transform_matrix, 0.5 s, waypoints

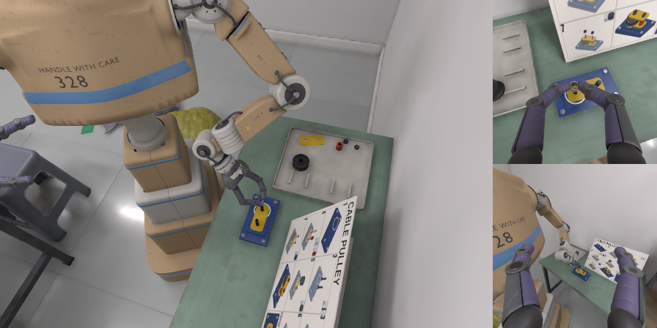R 301 -116 522, -13 99 -7, 99 13 0, 126, tips 0 -74 146, 0 74 147. L 299 311 97, 49 49 -72, 70 -71 -1, 9, tips 0 12 146, 0 -14 146. Base. Camera 735 254 993, -54 4 -84, 20 98 -8
right matrix: -0.011 0.992 -0.128 0.301 0.069 0.128 0.989 -0.116 0.998 0.002 -0.069 0.522; gripper: 0.126; thumb: 0.000 -0.074 0.146; index: 0.000 0.074 0.147
left matrix: 0.517 0.703 0.488 0.299 0.504 -0.711 0.491 0.311 0.692 -0.008 -0.722 0.097; gripper: 0.009; thumb: 0.000 0.012 0.146; index: 0.000 -0.014 0.146
base: 0.000 0.000 0.000

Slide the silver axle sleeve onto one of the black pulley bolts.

right matrix: -0.011 0.992 -0.128 0.301 0.069 0.128 0.989 -0.116 0.998 0.002 -0.070 0.522
left matrix: 0.516 0.704 0.489 0.300 0.515 -0.710 0.480 0.312 0.685 0.004 -0.728 0.090; gripper: 0.000; thumb: 0.000 0.004 0.143; index: 0.000 -0.003 0.141
